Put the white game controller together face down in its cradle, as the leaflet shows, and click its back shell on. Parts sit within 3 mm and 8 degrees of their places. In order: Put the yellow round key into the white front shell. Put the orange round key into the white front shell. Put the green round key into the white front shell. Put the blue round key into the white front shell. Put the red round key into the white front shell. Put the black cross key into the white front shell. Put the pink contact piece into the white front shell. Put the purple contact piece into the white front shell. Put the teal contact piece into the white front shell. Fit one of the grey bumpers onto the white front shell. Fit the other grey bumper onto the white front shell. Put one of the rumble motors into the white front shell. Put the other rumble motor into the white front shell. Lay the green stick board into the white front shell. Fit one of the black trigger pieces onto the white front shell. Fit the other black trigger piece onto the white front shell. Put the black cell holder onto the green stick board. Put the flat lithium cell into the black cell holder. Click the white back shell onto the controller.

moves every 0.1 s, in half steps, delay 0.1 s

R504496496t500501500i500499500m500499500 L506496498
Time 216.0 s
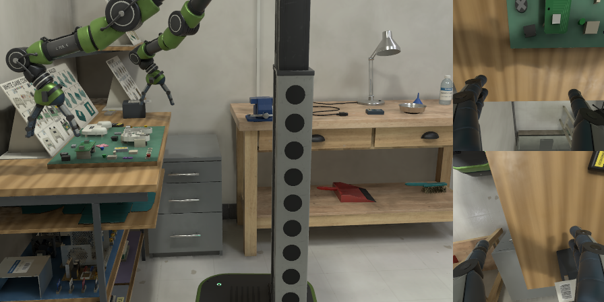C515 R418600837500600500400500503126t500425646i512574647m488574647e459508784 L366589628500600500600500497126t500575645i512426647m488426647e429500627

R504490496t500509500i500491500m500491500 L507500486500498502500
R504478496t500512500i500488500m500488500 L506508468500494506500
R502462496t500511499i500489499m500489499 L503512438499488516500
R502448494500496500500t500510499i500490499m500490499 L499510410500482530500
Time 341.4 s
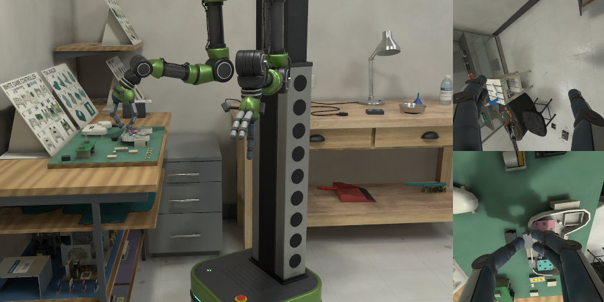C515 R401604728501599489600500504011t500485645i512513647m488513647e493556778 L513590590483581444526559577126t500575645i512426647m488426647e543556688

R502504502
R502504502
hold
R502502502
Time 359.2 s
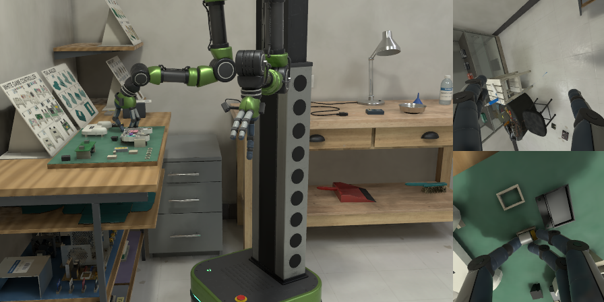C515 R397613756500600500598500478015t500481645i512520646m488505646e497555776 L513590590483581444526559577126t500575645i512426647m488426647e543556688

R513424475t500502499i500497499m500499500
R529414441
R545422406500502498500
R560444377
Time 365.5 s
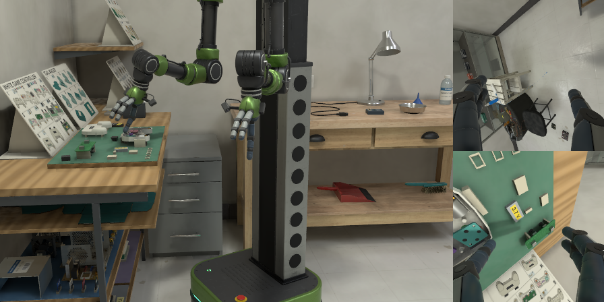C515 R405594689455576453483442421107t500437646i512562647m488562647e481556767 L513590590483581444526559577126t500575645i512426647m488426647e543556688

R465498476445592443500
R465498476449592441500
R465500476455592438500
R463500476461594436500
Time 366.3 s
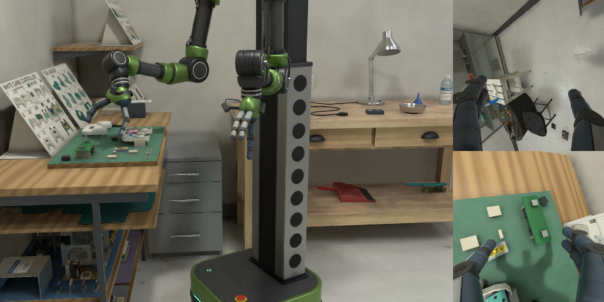C515 R393594680460583462408466522107t500437646i512562647m488562647e467553758 L513590590483581444526559577126t500575645i512426647m488426647e543556688

R461510472499602434500
R460512470507604438500
R458514468513604443500
R456516466519600451500
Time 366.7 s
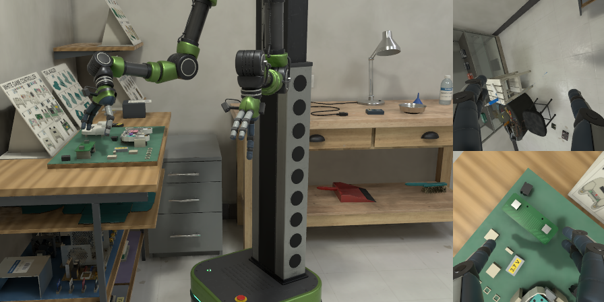C515 R387597676478595479430499572107t500437646i512562647m488562647e456549751 L513590590483581444526559577126t500575645i512426647m488426647e543556688

R458518466520594459500
R465518472518576471500
R475516481511556483500
R486512491504534492500
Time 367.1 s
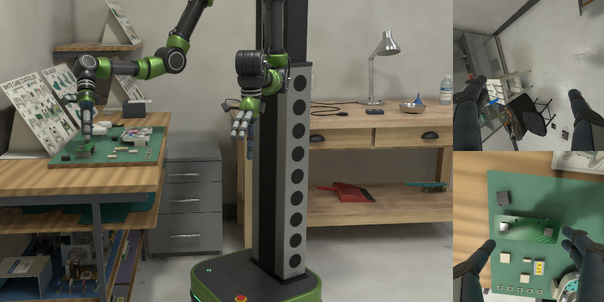C515 R380600670497600498478502598107t500437646i512562647m488562647e446542742 L513590590483581444526559577126t500575645i512426647m488426647e543556688

hold
hold
R502498502500500502500
hold
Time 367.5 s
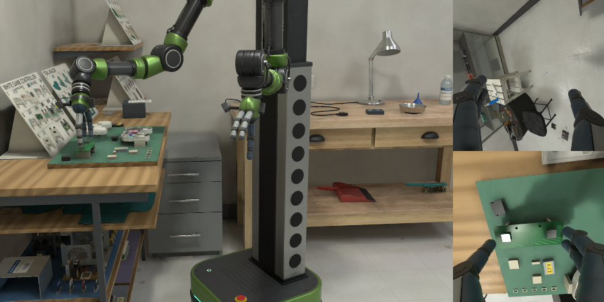C515 R378602669501600500493500600107t500437646i512562647m488562647e444541741 L513590590483581444526559577126t500575645i512426647m488426647e543556688

hold
hold
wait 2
R500504502
R498510502
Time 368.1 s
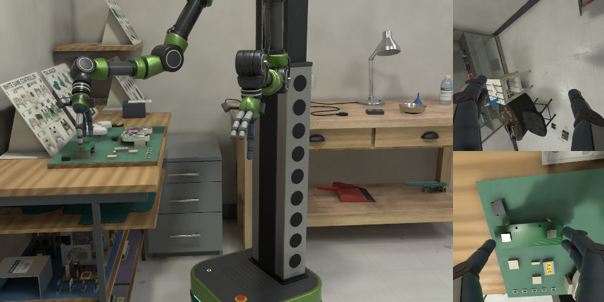C515 R378602669500600500492500600107t500437646i512562647m488562647e444541741 L513590590483581444526559577126t500575645i512426647m488426647e543556688

R498516502
R500518502
R502516502
R502514502
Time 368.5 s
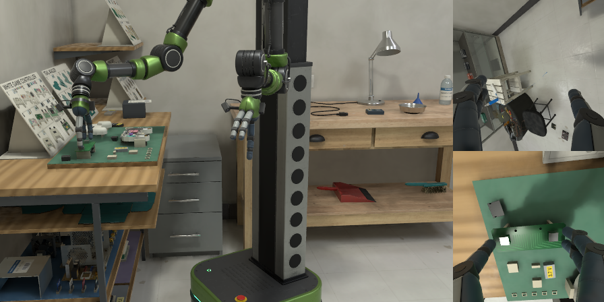C515 R378605669500600500492500600107t500437646i512562647m488562647e444540740 L513590590483581444526559577126t500575645i512426647m488426647e543556688

hold
hold
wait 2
Rt500504500i500496500m500496500
hold
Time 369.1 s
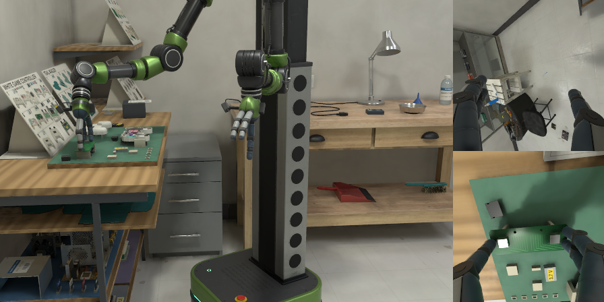C515 R378606669500600500492500600107t500437646i512562647m488562647e444540740 L513590590483581444526559577126t500575645i512426647m488426647e543556688

Ri500496500
Rt500504500i500495500m500496500
Rm500496500
Rt500504500i500495500m500496500
Rt500498500i500501500m500495500
Rt500501500i500499500m500499500
Rt500506501i500496501m500497501
Rt500511501i500493501m500495501
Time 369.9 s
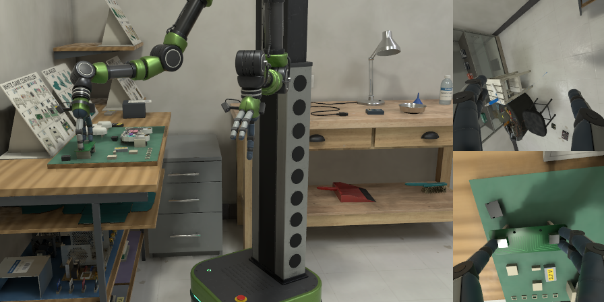C515 R378606669500600500492500600096t500442646i512556647m488556647e444540740 L513590590483581444526559577126t500575645i512426647m488426647e543556688

R500490502i500492501m500494501
R500474502m500493500
R504452506
R511432517
R530426542m500493501
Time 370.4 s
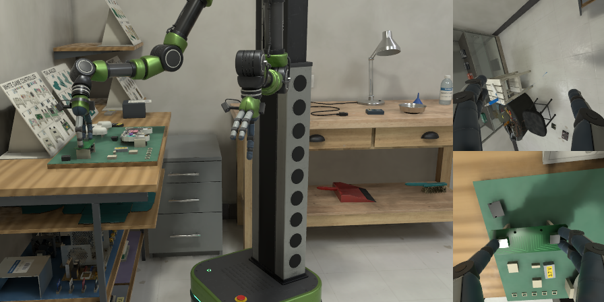C515 R378603669500600500492500600094t500444646i512555647m488556647e444541741 L513590590483581444526559577126t500575645i512426647m488426647e543556688

R556432579500502500500
R578450614
R591468635
R597484643
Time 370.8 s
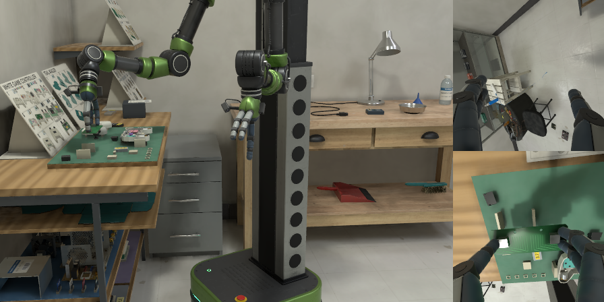C515 R384592679500600499493500600094t500444646i512555647m488556647e452547749 L513591590483581444526559577126t500575645i512426647m488426647e543556688

R599496645
R597506641
R593516633502502498500
R578528610
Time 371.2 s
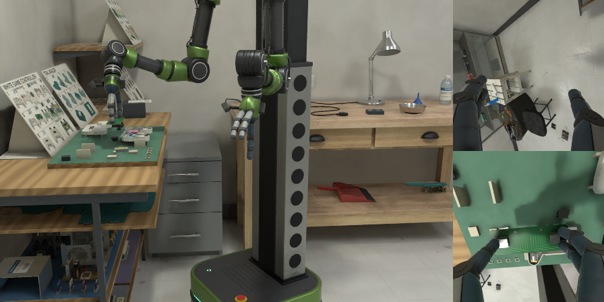C515 R400590703499600499493501600094t500444646i512555647m488556647e471555764 L513590590483581444526559577126t500575645i512426647m488426647e543556688

R554538575
R530538542
hold
hold
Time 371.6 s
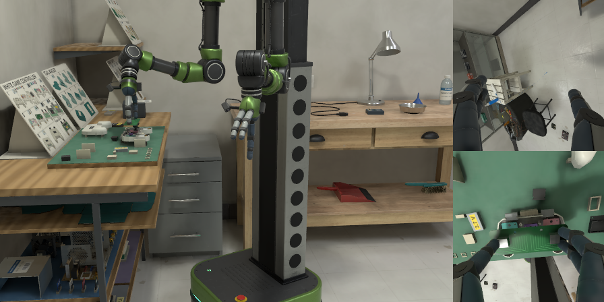C515 R410595717500600500494500600094t500444646i512555647m488556647e485556773 L513590590483581444525559577126t500575645i512426647m488426647e543556688

hold
hold
hold
hold
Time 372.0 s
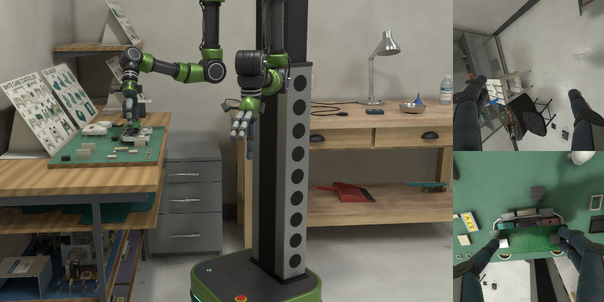C515 R411597718500600500494500600094t500444646i512555647m488556647e486556773 L513590590483581444526559577126t500575645i512426647m488426647e543556688

hold
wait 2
R502506500
R502512500
R502516500
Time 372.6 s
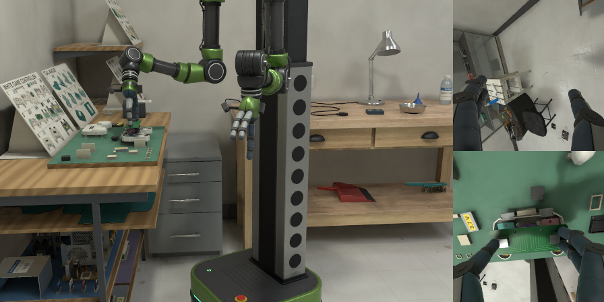C515 R411597718500600500494500600094t500444646i512555647m488556647e486556773 L513590590483581444526559577126t500575645i512426647m488426647e543556688

R502516502
R502516502
R502516502
R502516502
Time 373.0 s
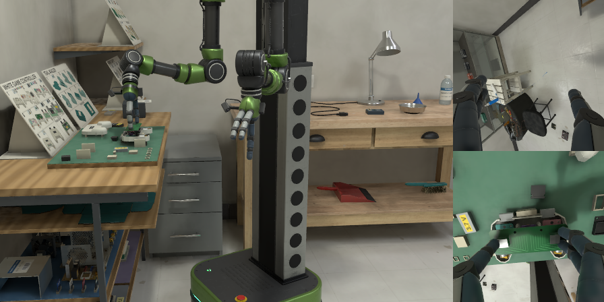C515 R411600718500600500494500600094t500444646i512555647m488556647e486556773 L513590590483581444526559577126t500575645i512426647m488426647e543556688

R502514502
R502512502
R500510500
R502508500
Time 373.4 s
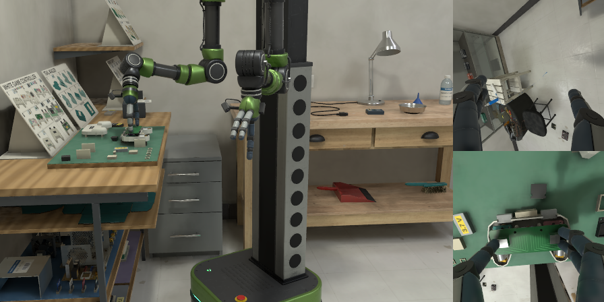C515 R411603718500600500494500600094t500444646i512555647m488556647e487556774 L513590590483581444526559577126t500575645i512426647m488426647e543556688

R502508500
R502506502
R500506502
hold
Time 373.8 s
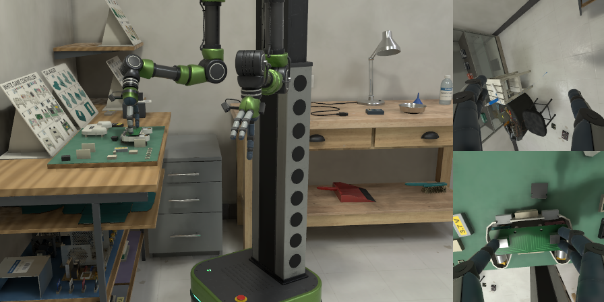C515 R411604718500600500494500600094t500444646i512555647m488556647e487556774 L513590590483581444526559577126t500575645i512426647m488426647e543556688

hold
hold
hold
hold
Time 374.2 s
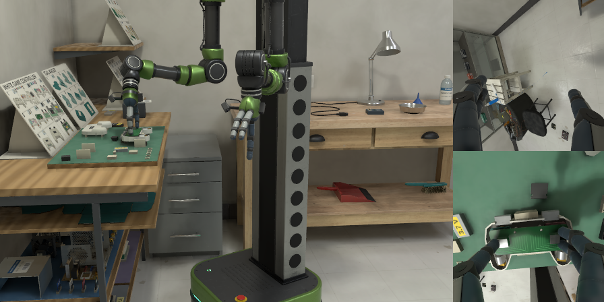C515 R411605718500600500494500600094t500444646i512555647m488556647e487556774 L513590590483581444526559577126t500575645i512426647m488426647e543556688

R502502502500498500500
R502504500
R502506500
R500504500
hold
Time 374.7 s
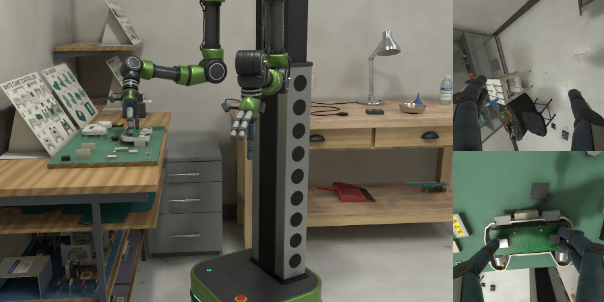C515 R411605718500600500493500600094t500444646i512555647m488556647e486556774 L513590590483581444526559577126t500575645i512426647m488426647e543556688

hold
R502500502
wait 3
Rt500506500i500494500m500495500
Rt500502500i500498500m500498500
Rt500499500i500501500m500501500
Rt500498500i500502500m500502500
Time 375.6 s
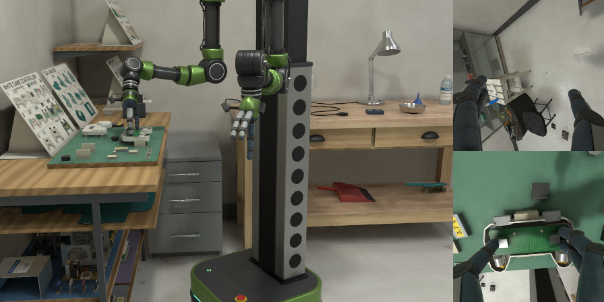C515 R411606718500600500493500600096t500443646i512556647m488556647e486556774 L513590590483581444526559577126t500575645i512426647m488426647e543556688

Rt500497500i500504500m500504500
Rt500496500i500505500m500505500
Rt500495500i500505500m500505500
hold
hold
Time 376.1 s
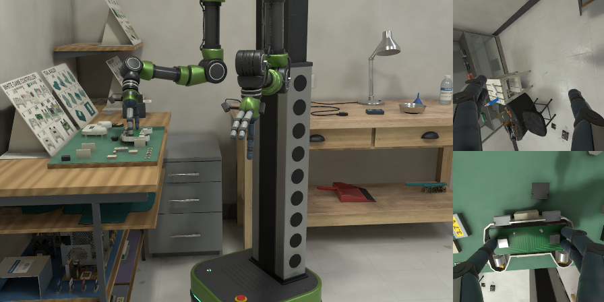C515 R411606718500600500493500600106t500438646i512561647m488561647e486556774 L513590590483581444526559577126t500575645i512426647m488426647e543556688

hold
R502498502
R502486502
R502476502
R500476500
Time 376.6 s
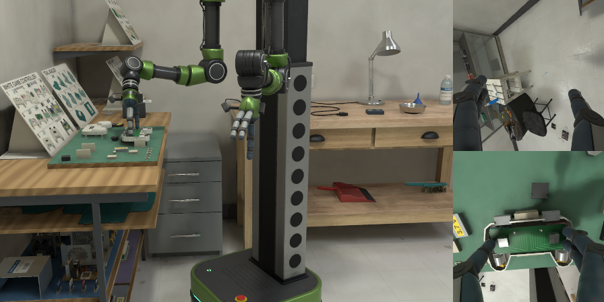C515 R411605718500600500493500600109t500436646i512562647m488563647e486556774 L513590590483581444526559577126t500575645i512426647m488426647e543556688

hold
hold
R502498502
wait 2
R502496502t500508500i500492500m500492500
R500492502t500512500i500489500m500489500
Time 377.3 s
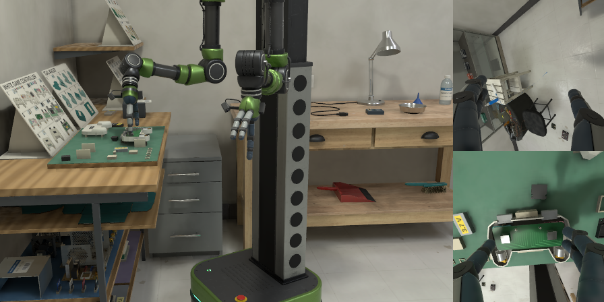C515 R411603718500600500493500600109t500436646i512562647m488563647e486556773 L513590590483581444526559577126t500575645i512426647m488426647e543556688

R498490502t500511500i500489500m500489500
R494488502500498502500t500511500i500489500m500489500
R490488503t500511500i500488500m500489500
R484490505500496500500t500511500i500488500m500489500
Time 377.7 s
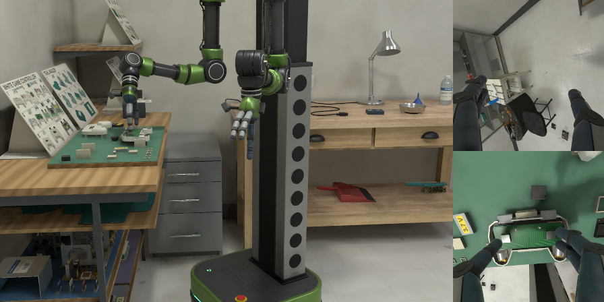C515 R410601718500600500493500600083t500449646i512550647m488550647e486556773 L513590590483581444526559577126t500575645i512426647m488426647e543556688

R480492507500496500500t500511500i500488500m500488500
R476494509500496500500t500512500i500488500m500488500
R472494509500494500500t500512500i500488500m500488500
R467494510500494500500t500511500i500489500m500488500
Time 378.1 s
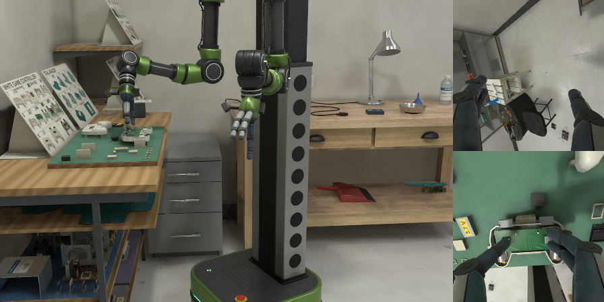C515 R407600719500600500491500600055t500463646i512535647m488536647e483556772 L513590590483581444526559577126t500575645i512426647m488426647e543556688

R463496510500492500500t500504499i500497499m500497499
R461498512500492500500t500503500i500497500m500497500
R459502512500490500500t500503499m500498499
R459506512500490500500t500506498i500495499m500495499
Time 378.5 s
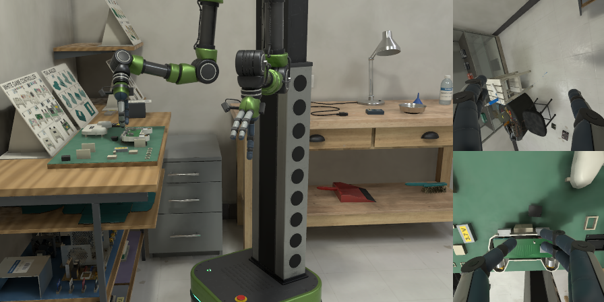C515 R401600720500600500487500599037t500472645i512527646m488527646e478556770 L513590590483581444526559577126t500575645i512426647m488426647e543556688

R461510512500490500500t500501500i500499500m500499500
R465514510500490500500t500503500i500497499m500498500
R472518509500492500500t500499501i500499500m500500501
R478522507500492500500t500503500i500497500m500497500
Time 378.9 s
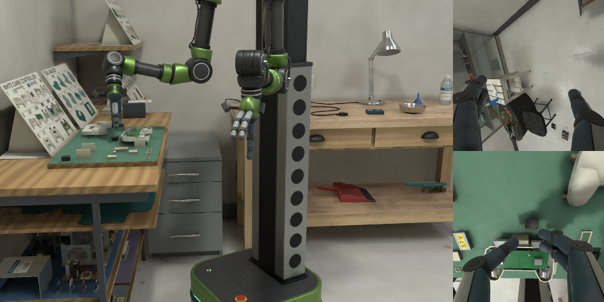C515 R394601722500600500481500598031t500476645i512524646m488524646e472555768 L513590590483581444526559577126t500575645i512426647m488426647e543556688

R486524505t500498501i500501501m500500501
R490524503500494502500
R494522504m500501500
R496520502500496502500t500499500i500501500
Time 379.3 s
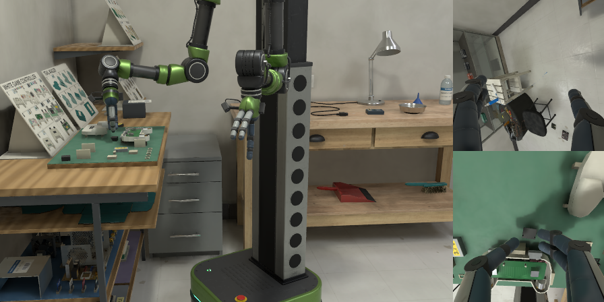C515 R391605723500600500477500597030t500476646i512523647m488524647e468555767 L513590590483581444526559577126t500575645i512426647m488426647e543556688

R498518502
R500514502498498500500
R500510502
R502508502
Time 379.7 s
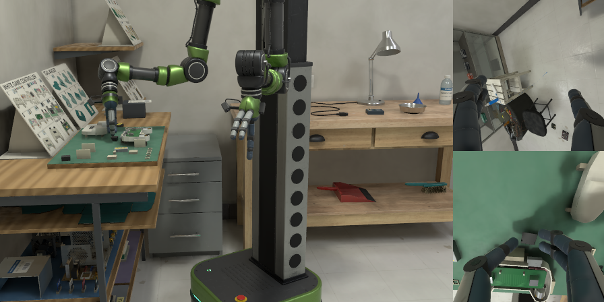C515 R390608723500600500476500597032t500475646i512524647m488524647e468555767 L513590590483581444526559577126t500575645i512426647m488426647e543556688

R502504500500498500500
R502502500
hold
hold
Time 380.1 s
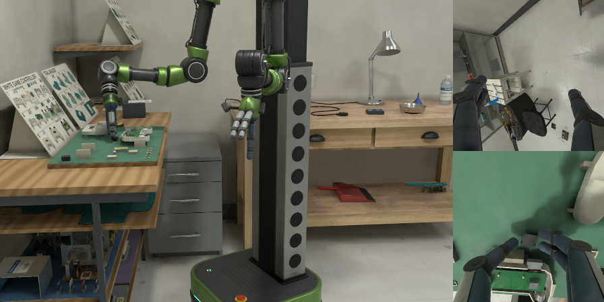C515 R390610723500600500475500597032t500475646i512524647m488524647e468555767 L513590590483581444526559577126t500575645i512426647m488426647e543556688

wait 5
R502504502
R502510502
R502516502
R500518502
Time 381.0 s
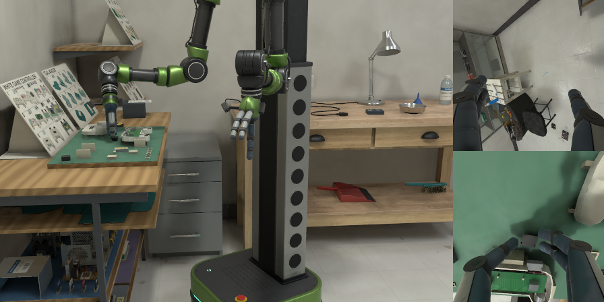C515 R390611723500600500475500597032t500475646i512524647m488524647e468555767 L513590590483581444526559577126t500575645i512426647m488426647e543556688

R500518502
R500514502
hold
hold
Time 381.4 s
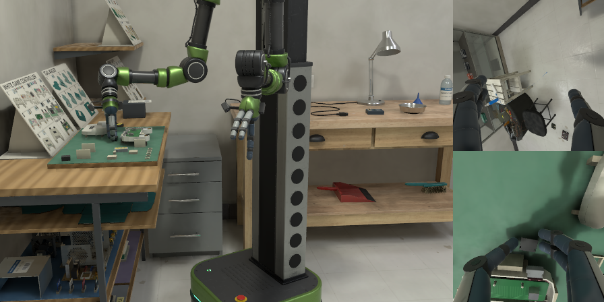C515 R390614723500600500475500597032t500475646i512524647m488524647e467555767 L513590590483581444526559577126t500575645i512426647m488426647e543556688

hold
R502500500
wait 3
Rt500505500i500495500m500496500
Rm500495500
Rt500505500i500495500m500495500
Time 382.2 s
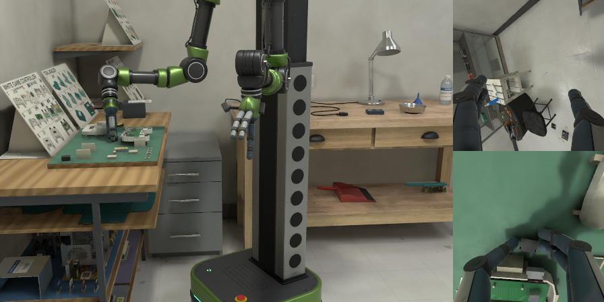C515 R390614723500600500475500597030t500476646i512523647m488523647e467555767 L513590590483581444526559577126t500575645i512426647m488426647e543556688

Rt500505500i500495500m500495500
Rt500501500i500495500m500500499
Ri500494500
Ri500494500
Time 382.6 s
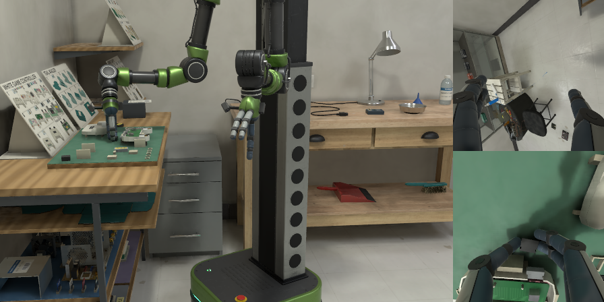C515 R390614723500600500475500597022t500480646i512517647m488521647e467555767 L513590590483581444526559577126t500575645i512426647m488426647e543556688

Ri500494500
Ri500494500m500501501
Ri500494500
Ri500494499
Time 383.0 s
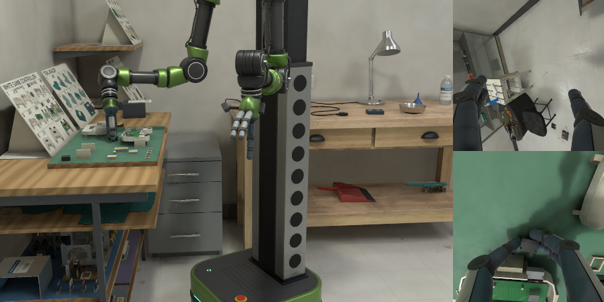C515 R390614723500600500475500597019t500479646i512510647m488522646e467555767 L513590590483581444526559577126t500575645i512426647m488426647e543556688

Rt500505499i500498499m500497499
R500496502i500499499m500496499
R494488502500502500500t500505499
R486480499500504500500m500496499
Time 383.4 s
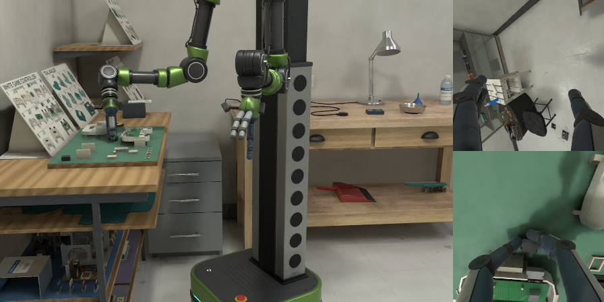C515 R390614723500600500475500597015t500482646i512506646m488522647e467555767 L513590590483581444526559577126t500575645i512426647m488426647e543556688

R470482496500510500500m500495499
R458492496500514500500
R464506498500514500500
R480516499
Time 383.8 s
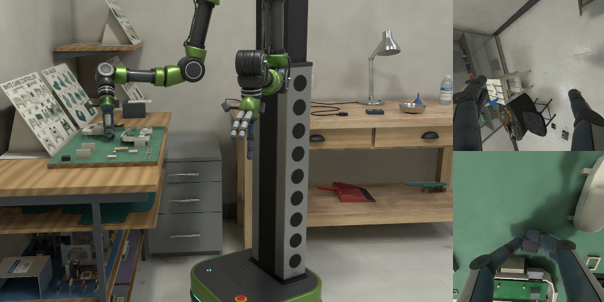C515 R386612722500600500479500598014t500482646i512505646m488522647e464554766 L513590590483581444526559577126t500575645i512426647m488426647e543556688

R494514500
hold
R502502500500500502500
hold
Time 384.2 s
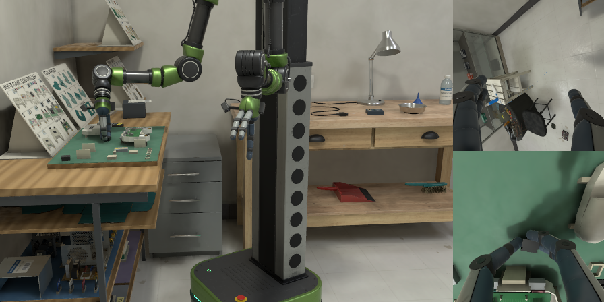C515 R383614722500600500483500598014t500482646i512505646m488522647e462553766 L513590590483581444526559577126t500575645i512426647m488426647e543556688

hold
R502498502
hold
Rt500501500m500498500
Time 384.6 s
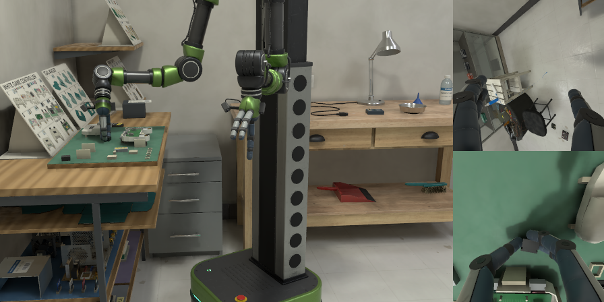C515 R383614722500600500483500598014t500482646i512505646m488522647e462553766 L513590590483581444526559577126t500575645i512426647m488426647e543556688

Rt500501500m500500501
Rt500499500i500502500m500501500
Rt500497500i500503500m500503500
Rt500496500i500505500m500504499
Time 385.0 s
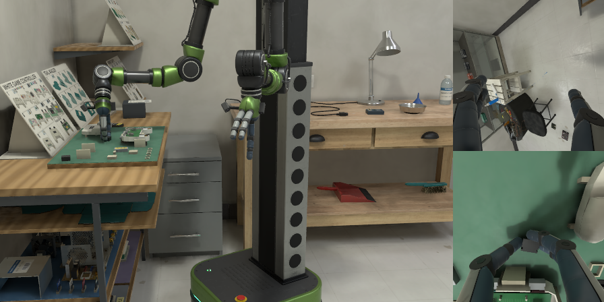C515 R383614722500600500483500598016t500482646i512506646m488523648e462553766 L513590590483581444526559577126t500575645i512426647m488426647e543556688

Rt500493499i500511500m500506499
Rt500496500i500515501m500503500
Rt500498500m500499500
Rm500495500
